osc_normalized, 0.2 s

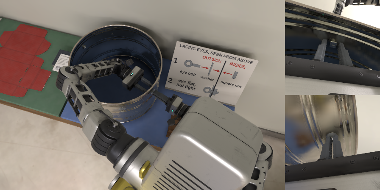R 359 256 204, -6 100 1, 1 0 100, 6. L 358 294 204, 6 -100 -1, -100 -6 4, 30. Base. Camera -7 46 1117, 32 25 -91, 64 -77 1

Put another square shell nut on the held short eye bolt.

[0.000, 0.006, -0.001, -0.003, -0.029, 0.000, 0.99, 0.000, 0.006, 0.002, -0.014, 0.029, 0.008, 0.41, 0.000, 0.000, 0.000]
